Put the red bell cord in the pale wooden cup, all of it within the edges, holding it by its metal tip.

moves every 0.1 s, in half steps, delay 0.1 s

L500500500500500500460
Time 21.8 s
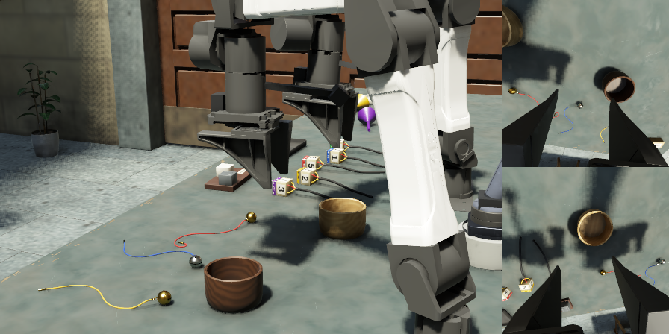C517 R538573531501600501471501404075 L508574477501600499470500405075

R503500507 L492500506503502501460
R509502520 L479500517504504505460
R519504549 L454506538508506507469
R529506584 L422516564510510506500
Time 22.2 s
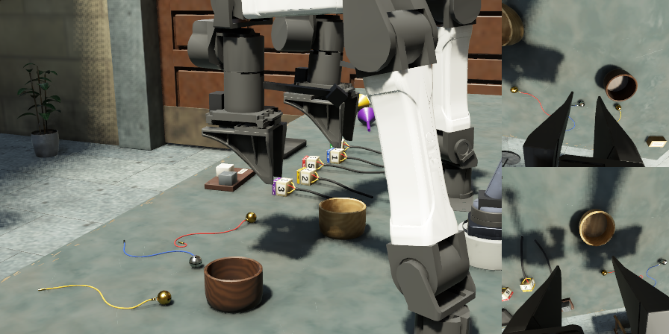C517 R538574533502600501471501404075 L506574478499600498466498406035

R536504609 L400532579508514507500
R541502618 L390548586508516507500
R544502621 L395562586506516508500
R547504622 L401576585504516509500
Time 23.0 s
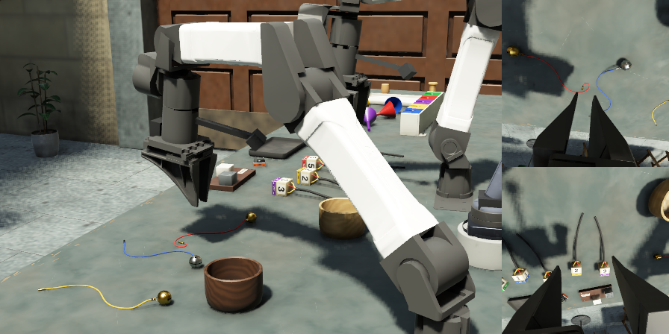C517 R552576572501600502470502405075 L475594505490599510452504412022

R515502537 L479538512
L487520506501502502500
hold
hold
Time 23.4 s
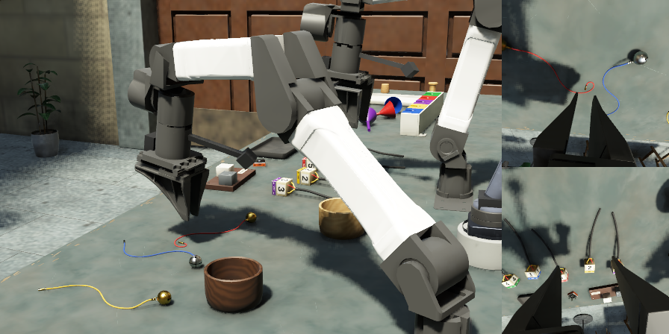C517 R553576576502600501470502405075 L473598506489599511451504413022

L498508501498502501492
L491516504
L483526506
L481540511502502504500
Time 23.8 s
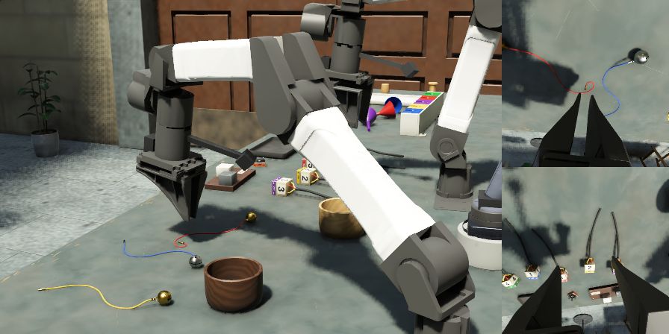C517 R553576576502600501470502405075 L472600507489599510450503413014

L479548512
L483548510500502504500
L492542502
L497534495498500501500
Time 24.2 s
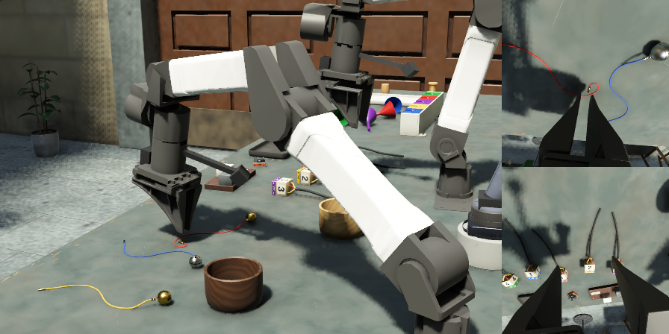C517 R553576576502600501470502405075 L469606509486598512449503414014

L500532496
L499526498
L497520499
hold
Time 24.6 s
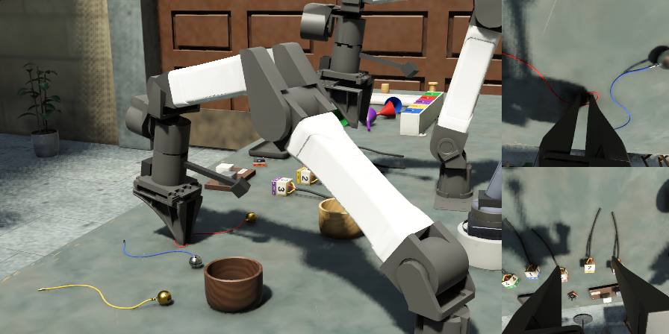C517 R553576576502600501470502405075 L470610509487598511449503414014

hold
L497520499498500501486
hold
hold
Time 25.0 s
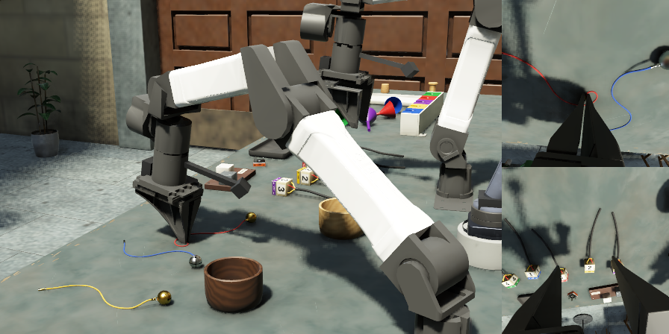C517 R553576576502600501470502405075 L470610509486598512449503414001

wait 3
L502494499504502505500
L509466505509504509500
L525430519513510514500
L543398539518518518500
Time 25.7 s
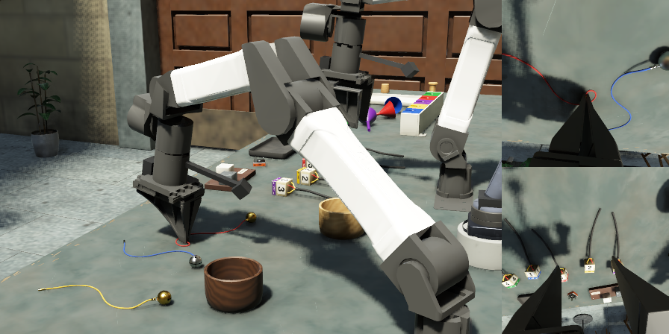C517 R553576576502600501470502405075 L470609509485598514449504414001

L562382557520524519500
L577384563520528519500
L578390562521532516500
L579398560519534516500
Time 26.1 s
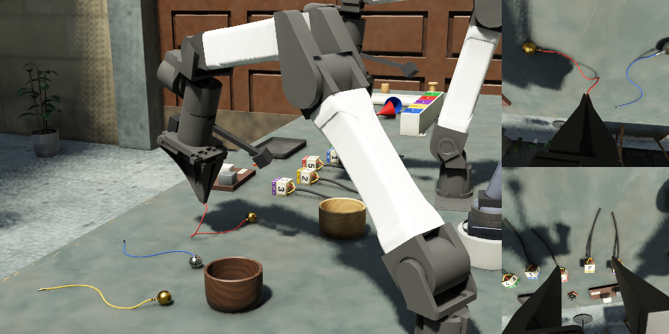C517 R553576576502600501470502405075 L480592517478594526438507422001

L577396559519532516500
L575390560520530515500
L564384551523528516500
L549388538523524516500
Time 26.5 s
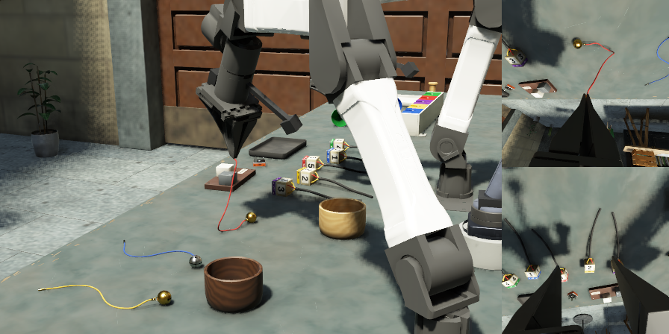C517 R553576576502600501470502405075 L494573529476587542423509437001

L532410520520518515500
L518436509518512514500
L507452501517510512500
L504458498514508511500
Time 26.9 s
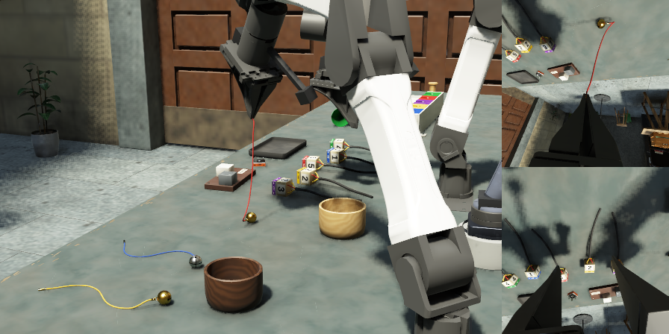C517 R553576576502600501470502405075 L499559532474580554416509446001

L508452498514510511500
L507442497514508511500
L523428491513512514500
L536420487513514514500
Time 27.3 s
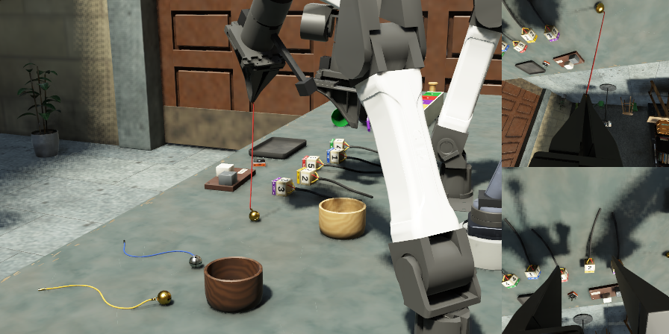C517 R553576576502600501470502405075 L500552532472575561413508451001

L549422486512514512500
L554432483511514508500
L559442479508514507500
L559448476507514505500
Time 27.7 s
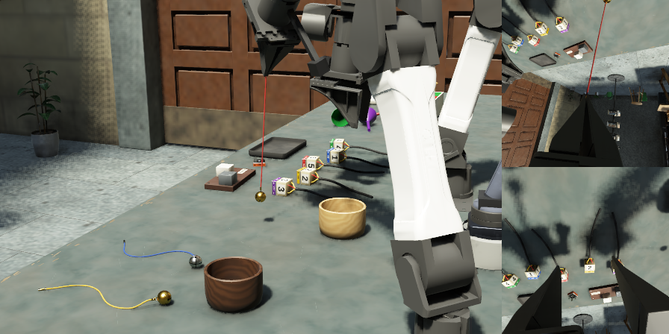C517 R553576576502600501470502405075 L508540529473568568409505459001

L560450473507514505500
L560452473506512504500
L559454474506512504500
L559456474505514502500
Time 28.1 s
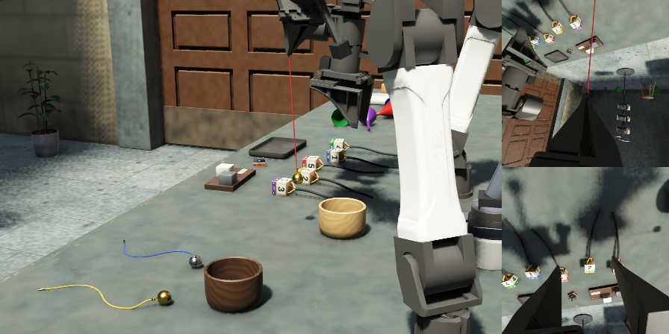C517 R553576576502600501470502405075 L518531525477565573406504466001

L559454476507514501500
L562456477505514502500
L565478478497514499500
L563512479486514498500
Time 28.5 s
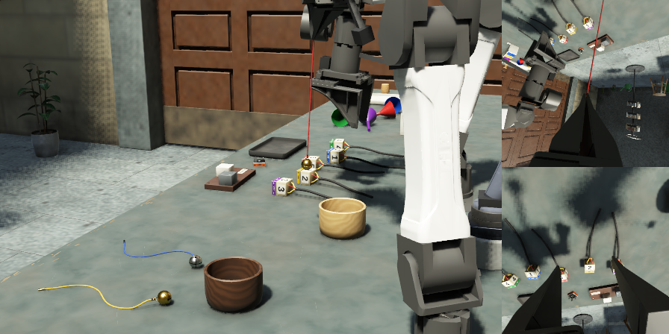C517 R553576576502600501470502405075 L528525522482563576404504474001

L561554475475514494500
L557580475471512494500
L548576479466510494500
L537550485466508494500
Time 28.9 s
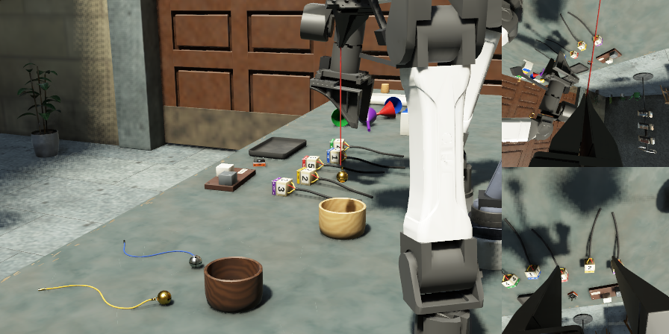C517 R553576576502600501470502405075 L538534519490573567402504481001

L522522490478506495500
hold
hold
hold
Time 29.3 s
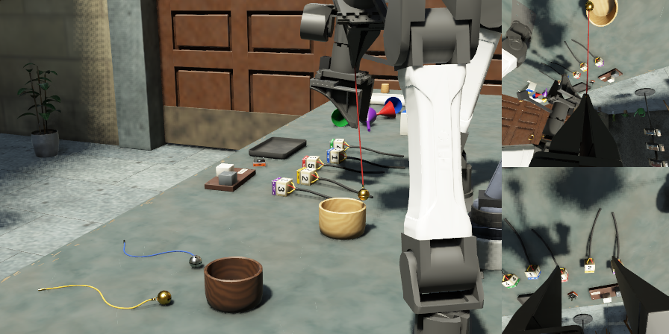C517 R553576576502600501470502405075 L541539517494581558401504484001

hold
hold
hold
hold
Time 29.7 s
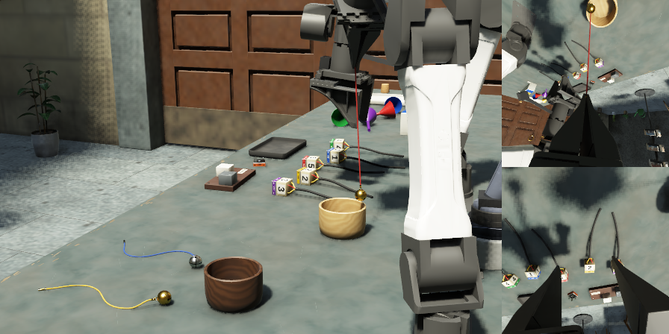C517 R553576576502600501470502405075 L541539517494581558401504484001

hold
hold
hold
hold
